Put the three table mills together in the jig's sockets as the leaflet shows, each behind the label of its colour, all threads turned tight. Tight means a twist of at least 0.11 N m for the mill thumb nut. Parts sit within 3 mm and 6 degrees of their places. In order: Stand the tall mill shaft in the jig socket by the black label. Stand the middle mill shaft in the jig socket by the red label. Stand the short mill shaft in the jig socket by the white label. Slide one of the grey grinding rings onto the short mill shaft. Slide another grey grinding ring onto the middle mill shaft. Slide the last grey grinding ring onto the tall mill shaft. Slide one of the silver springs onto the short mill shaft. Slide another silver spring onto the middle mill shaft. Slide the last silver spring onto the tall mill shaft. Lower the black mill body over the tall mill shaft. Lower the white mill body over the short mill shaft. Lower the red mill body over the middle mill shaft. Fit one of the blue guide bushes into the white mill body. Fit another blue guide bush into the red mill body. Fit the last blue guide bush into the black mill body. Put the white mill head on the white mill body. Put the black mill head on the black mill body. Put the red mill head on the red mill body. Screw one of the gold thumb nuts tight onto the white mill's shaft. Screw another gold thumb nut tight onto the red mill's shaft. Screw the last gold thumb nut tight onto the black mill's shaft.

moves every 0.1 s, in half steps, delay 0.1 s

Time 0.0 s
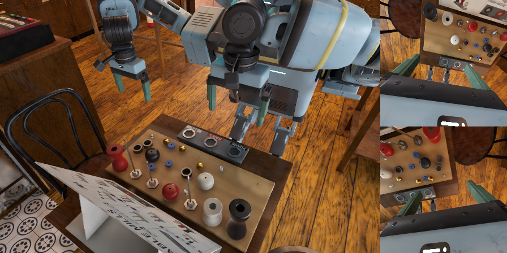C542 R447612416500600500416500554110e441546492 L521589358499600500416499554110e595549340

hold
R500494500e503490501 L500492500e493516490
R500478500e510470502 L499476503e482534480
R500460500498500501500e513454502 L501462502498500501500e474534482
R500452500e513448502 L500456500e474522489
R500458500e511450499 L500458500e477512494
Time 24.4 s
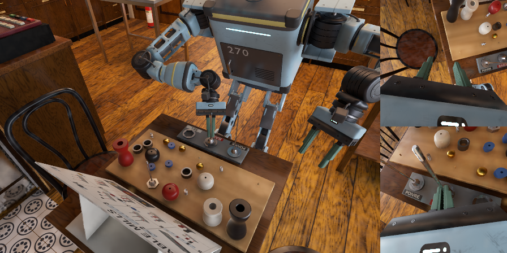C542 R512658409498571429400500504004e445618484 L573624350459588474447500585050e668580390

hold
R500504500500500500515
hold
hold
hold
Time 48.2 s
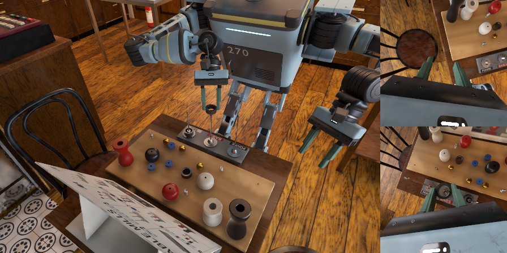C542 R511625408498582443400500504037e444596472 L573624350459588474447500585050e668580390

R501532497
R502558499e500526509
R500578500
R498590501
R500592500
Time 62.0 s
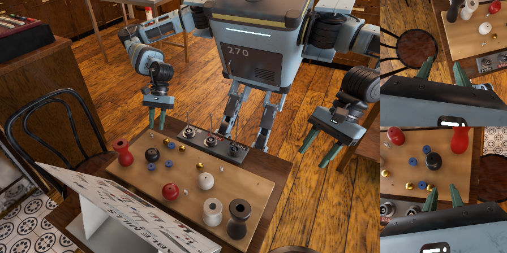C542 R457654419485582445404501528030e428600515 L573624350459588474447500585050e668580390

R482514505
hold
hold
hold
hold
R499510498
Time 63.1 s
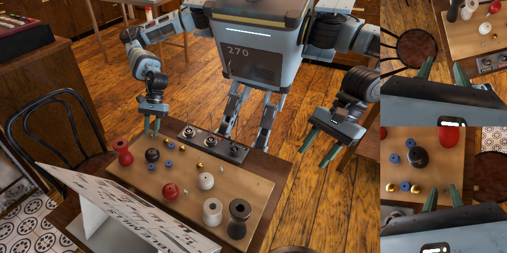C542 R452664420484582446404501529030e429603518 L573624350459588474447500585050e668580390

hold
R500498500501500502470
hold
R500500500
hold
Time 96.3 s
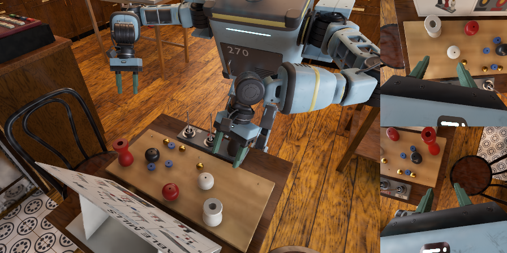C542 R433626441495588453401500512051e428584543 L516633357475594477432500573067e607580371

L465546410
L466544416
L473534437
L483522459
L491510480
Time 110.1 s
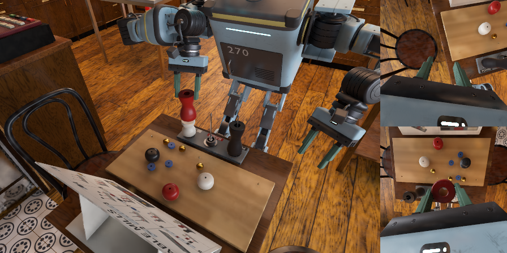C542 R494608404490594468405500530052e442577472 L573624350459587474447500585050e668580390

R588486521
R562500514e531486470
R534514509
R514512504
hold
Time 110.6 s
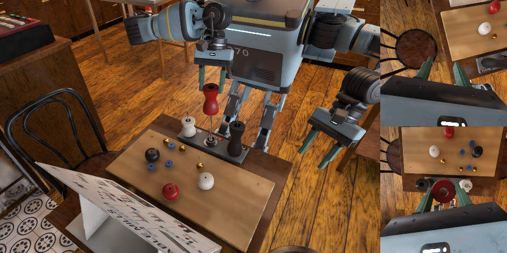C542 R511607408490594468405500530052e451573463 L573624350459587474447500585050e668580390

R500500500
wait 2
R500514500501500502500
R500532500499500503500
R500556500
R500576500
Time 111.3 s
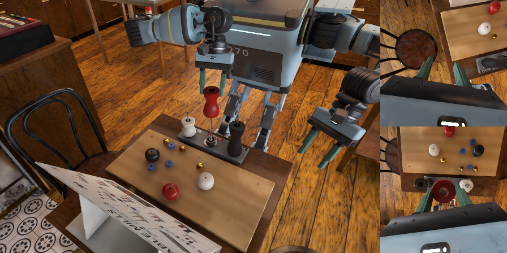C542 R511611408489594468405499530052e451575462 L573624350459587474447500585050e668580390

R500588500
R500590500
R500586500e498542505
R500576500 Le503494501
R498554501
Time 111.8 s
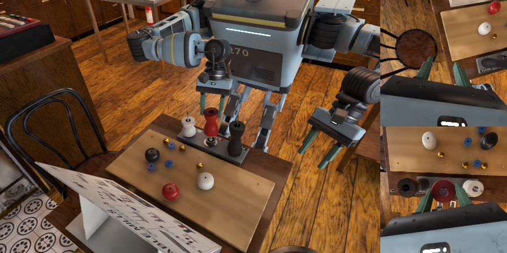C542 R511634408489594468405499530052e450588464 L573624350459587474447500585050e668580390

R501534502
R501524502
R500518500
R500510500
hold
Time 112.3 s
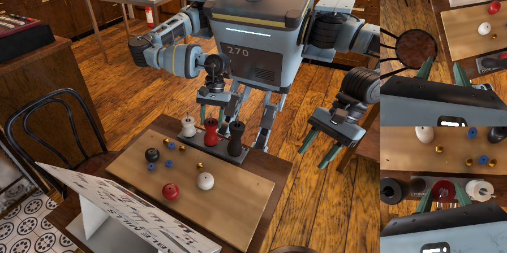C542 R511644409489594468405500530052e450594465 L573624350459587474447500585050e668579390

hold
R500502500502500499512
hold
R500502500500500500500
hold
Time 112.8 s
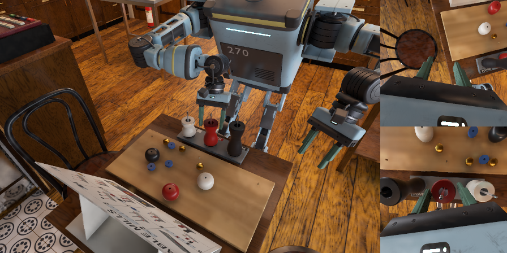C542 R511644409490594468405500530064e450594465 L573624350459587474447500585050e668579390

hold
hold
R500484500
R499464498
R490440494
R477426487500498500496
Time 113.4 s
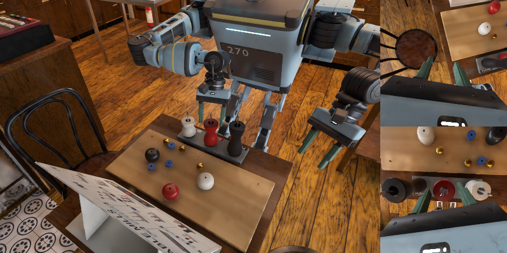C542 R511639408490594468404500530064e450592464 L573624350459587474447500585050e668579390

R455438474500494500500
R432462462500490500496
R417494456500488500500e471488531
R415520455500488500497
R416538454500488500500
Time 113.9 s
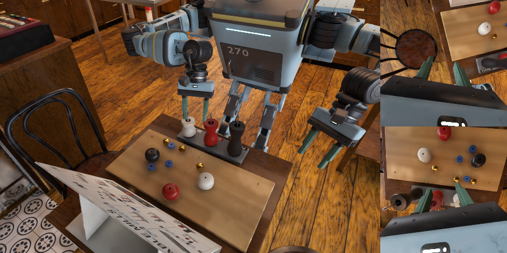C542 R494629400492594467402499522053e444585470 L573624350459587474447500585050e668579390

R419546455500488500497
R422550456498490501500
R423554457498490501496
R424556459500490500500e499520507
R426558460500490500500e504520500
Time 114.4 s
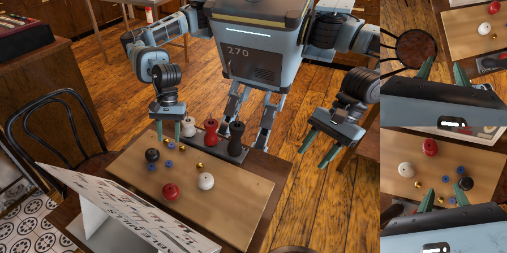C542 R472642388496594467401500512046e441591475 L573624350459587474447500585050e668579390

R432562462498490501500e509524495
R442566468498492501500
R461554478498494501500
R483538489500498500497
R497520495500500500500
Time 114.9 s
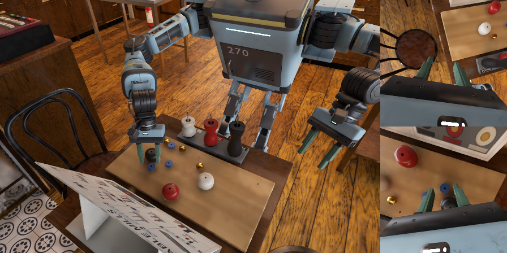C542 R457658379498594466400500504044e443598474 L573624350459587474447500585050e668579390

R502506499
hold
hold
hold
R500508500
R500516500
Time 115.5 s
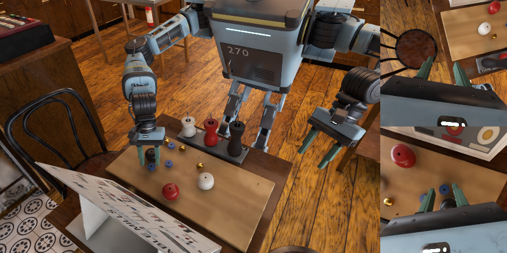C542 R457660379498594466400500504043e444599473 L573624350459587474447500585050e668579390

R501520502
R503518501
R502512499
hold
hold
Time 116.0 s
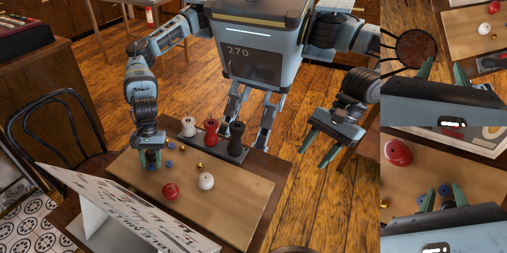C542 R457664379498594466400500504043e445601473 L573624350459587474447500585050e668579390

R500500500499500498460
R500500500499500498460
R498500501500500500460
hold
hold
hold
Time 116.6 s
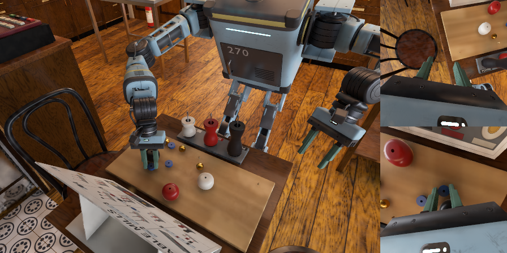C542 R457664379499594466400500504027e445601473 L573624350459587474447500585050e668579390

R500484500
R500464500
R505436504e487466505
R508416511e483456507
R519406522e480454513
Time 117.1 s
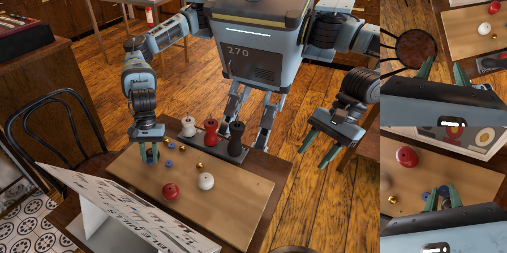C542 R458651380498594466400500504027e442595475 L573624350459587474447500585050e668579390

R528410535e477458521
R538422550e476464527
R547436563
R556456575
R560470579
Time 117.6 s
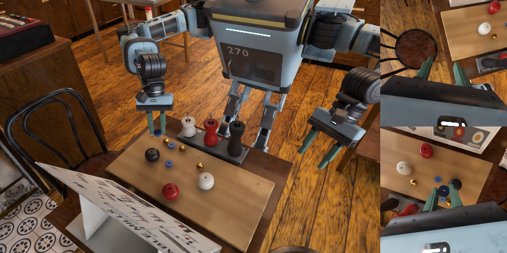C542 R467632393498594465400500504027e437587481 L573624350459587474447500585050e668579390

R565486583
R565496583e488496524
R564506581e489496522
R559512577
R546512560
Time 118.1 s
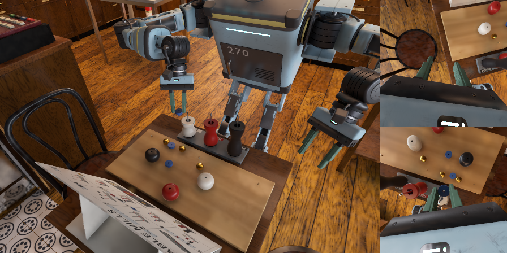C542 R485630415498594465400500504027e432585489 L573624350459587474447500585050e668579390

R529508537
R514506518
hold
hold
R502500499
hold
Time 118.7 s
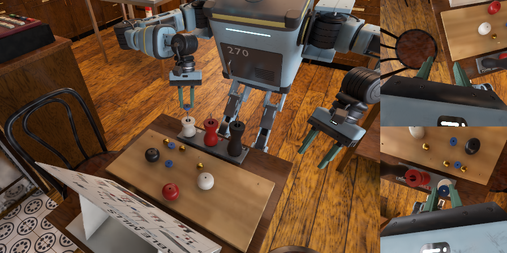C542 R490631422499594466400500504027e432587490 L573624350459587474447500585050e668579390

R500500500
hold
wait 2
R500508500
R500516500
R500518500
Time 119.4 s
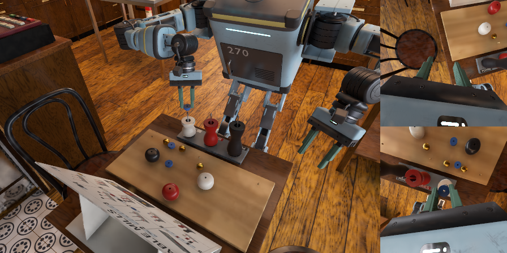C542 R490632422499594466400500504027e432587490 L573624350459587474447500585050e668579390

R500520500
R498534501
R498546501
R499544498
R500536500
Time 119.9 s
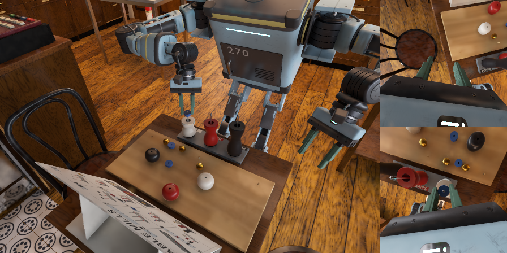C542 R490640422499594466400500504027e432592491 L573624350459587474447500585050e668579390

R500526500e501506502
R500518500
R500510500
hold
hold
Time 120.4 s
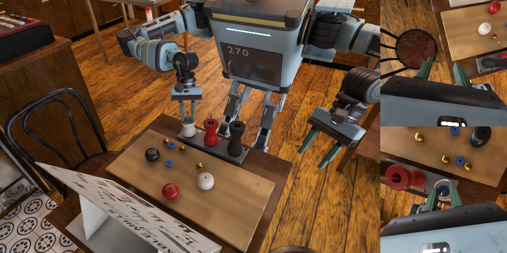C542 R490646422499594466400500504027e433595491 L573624350459587474447500585050e668579390

R500502500500500500511
hold
hold
hold
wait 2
R500486500
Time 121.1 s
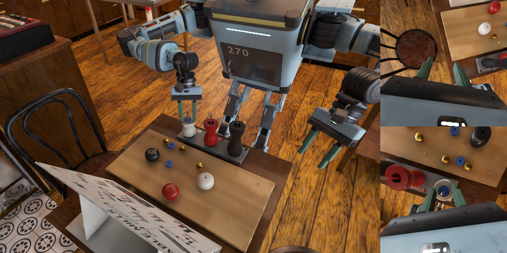C542 R490646422499594466400500504038e433595491 L573624350459587474447500585050e668579390

R500466500
R499436498
R498422496502496499500
R488440486500486500500
R475476475500478500503
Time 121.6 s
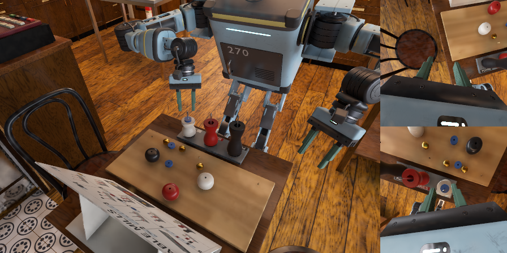C542 R490633421500594466400500502038e432589490 L573624350459587474447500585050e668579390

R465516464500470500500
R461544457500464500503
R461564457500464500500e502522504
R461574457500464500500
R463582461500466500500
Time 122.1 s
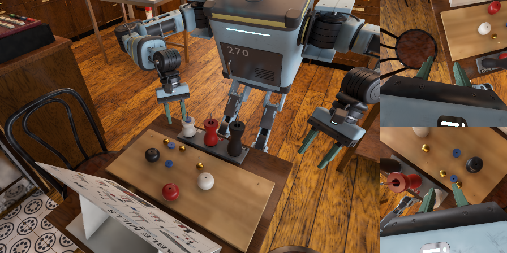C542 R480642411510594468404501472042e431590493 L573624350459587474447500585050e668579390

R469584467498470501500
R480570479498480501500
R493546490
R499522498500498500500
hold
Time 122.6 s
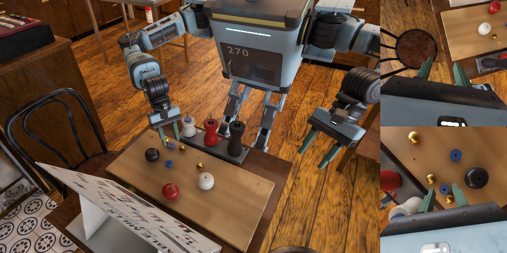C542 R474659405516594470411501454042e434599491 L573624350459587474447500585050e668579390

hold
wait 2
R500508500
R499518498
R500522500
R500518500
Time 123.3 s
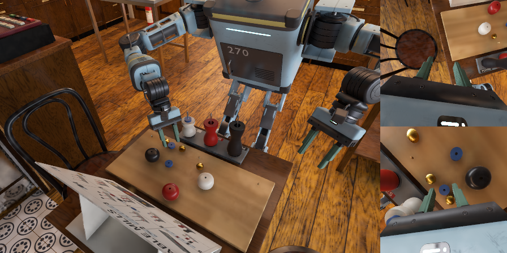C542 R474661405516594470411501454042e434600491 L573624350459587474447500585050e668579390

R500510500
hold
hold
R500500500500500500460
R500500500500500500460
R500500500500500500460
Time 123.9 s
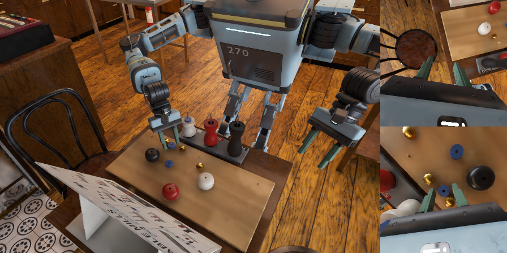C542 R474664405516594470411501454041e434602491 L573624350459587474447500585050e668579390

hold
hold
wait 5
R500484500e496486497
R503466501e495476498
R514440501500504500500
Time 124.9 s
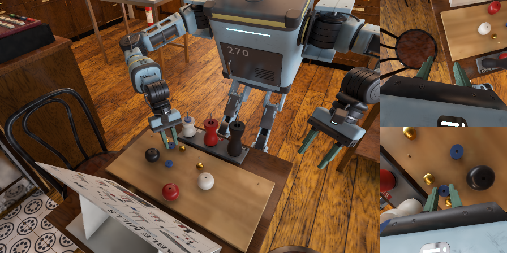C542 R474663405516594470411501454026e434601491 L573624350459587474447500585050e668579390

R528420501500512500500
R543414504501518502500
R557416506500522500500
R567422507500526500500
R572426507500528500500e518460454
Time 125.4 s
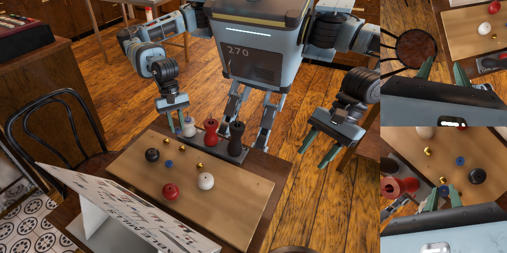C542 R483642405512594468406500465026e434592487 L573624350459587474447500585050e668579390

R576432507500530500500
R579438508502532499500
R578448510502532499500
R573462509500530500500
R550488505500520500500
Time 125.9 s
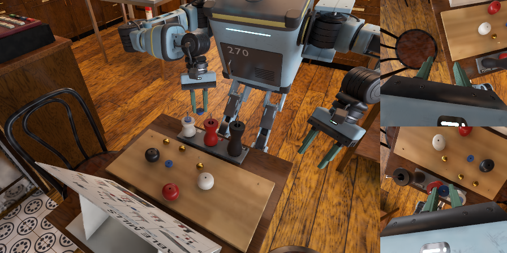C542 R504624408502594467400500494026e442582472 L573624350459587474447500585050e668579390

R526508502500510500500
R510512502
hold
hold
hold
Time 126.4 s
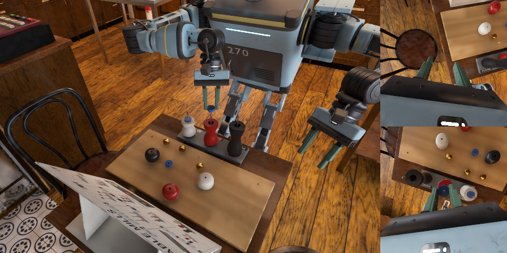C542 R511624408498594466400500504026e447582466 L573624350459587474447500585050e668579390

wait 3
R500508500
R500516500
R500518500
R500520500501500497500
R500534500
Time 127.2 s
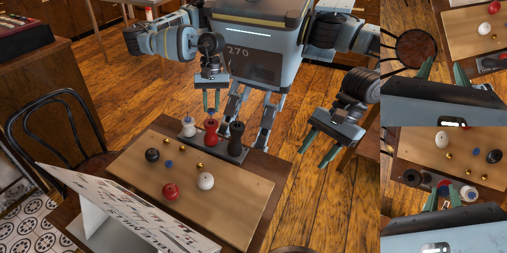C542 R511627408499594466400500504026e447583467 L573624350459587474447500585050e668579390

R498546501e497518506
R498544501
R500534500
R500528500
R500520500
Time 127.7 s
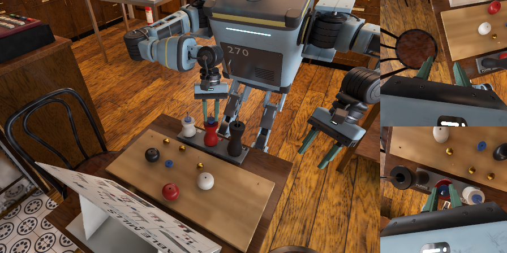C542 R511638408500594467400501504026e446589468 L573624350459587474447500585050e668579390

hold
R500502500
hold
hold
R500502500500500500512
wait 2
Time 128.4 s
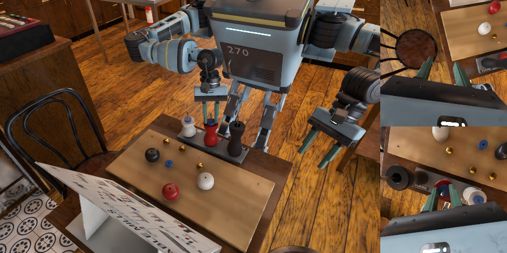C542 R511639408500594466400501504033e446590468 L573624350459587474447500585050e668579390

hold
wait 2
R500488500
R500470500
R499444498
R496430497500502500500
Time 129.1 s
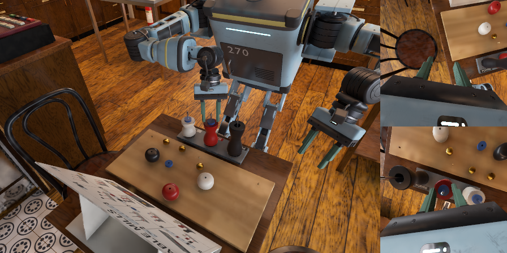C542 R511636408500594466400501504038e446588468 L573624350459587474447500585050e668579390

R485440490500504500500
R468464479501506502500
R447498465500510500500e487492514
R433528454500512500503
R429546452500514500500
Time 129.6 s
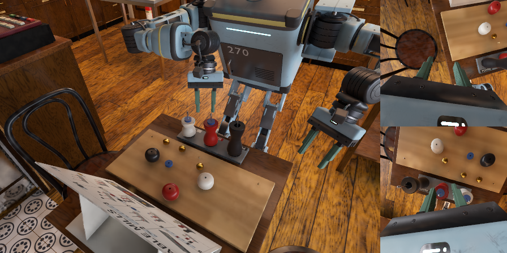C542 R504625404498594467400500509038e445582469 L573624350459587474447500585050e668579390

R433554454500514500500
R435560455498512501500
R436562457498512501500
R437564459498512501500
R440566460498512501500e507524496
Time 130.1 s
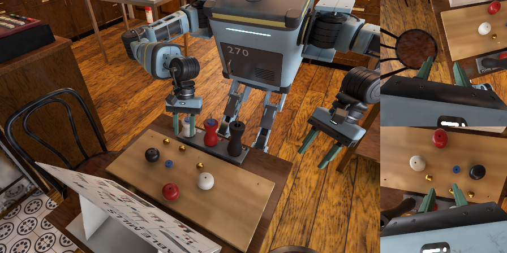C542 R484641390493594467402500522041e444592471 L573624350459587474447500585050e668579390

R446570463500512500500
R455568467500510500500
R473556480
R488536490498502501500
R496518497
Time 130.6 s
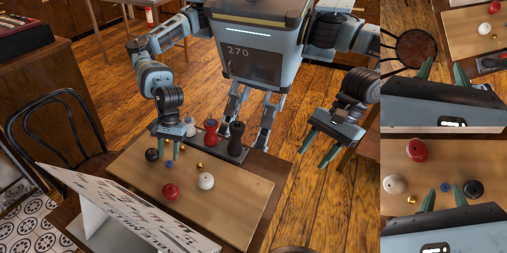C542 R472657383490594468404500529041e446598470 L573624350459587474447500585050e668579390

hold
hold
hold
hold
R500508500
R500516500
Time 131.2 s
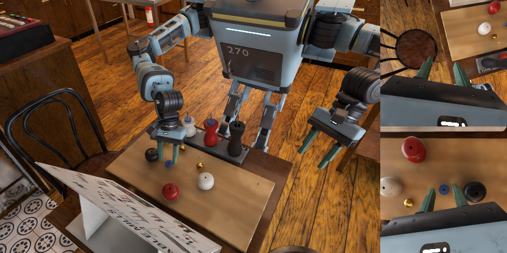C542 R472660382490594468405500530041e447599470 L573624350459587474447500585050e668579390

R502520499
R502518499
hold
hold
R500500500
